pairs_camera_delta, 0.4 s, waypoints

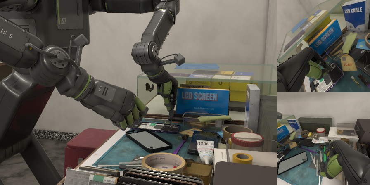R -29 63 729, 20 62 76, 95 5 -30, 16, tips 17 25 107, 17 69 108, 6 44 74, -10 40 66, -21 39 59. L 107 47 1041, 10 97 21, -53 23 -82, 1, tips 17 -34 124, 16 -56 126, 6 -45 62, -10 -44 55, -20 -38 54. Base. Camera 349, -1 -98 -21

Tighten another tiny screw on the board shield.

R: position x=+0 y=+0 z=+0 grip=+1 thumb thumb_x=+0 thumb_y=-1 thumb_z=+0 index index_x=+0 index_y=+1 index_z=+0 middle middle_x=+0 middle_y=+0 middle_z=-1 little little_x=+0 little_y=+0 little_z=+0 | L: position x=+0 y=+3 z=+1 rotation rx=+0.1 ry=+0.0 rz=+0.2 grip=-1 thumb thumb_x=+1 thumb_y=-18 thumb_z=-6 index index_x=+4 index_y=+19 index_z=-8 ring ring_x=+0 ring_y=+0 ring_z=+0 little little_x=+1 little_y=+0 little_z=+0 | base forward=+0 left=+0 turn_left=+0.0
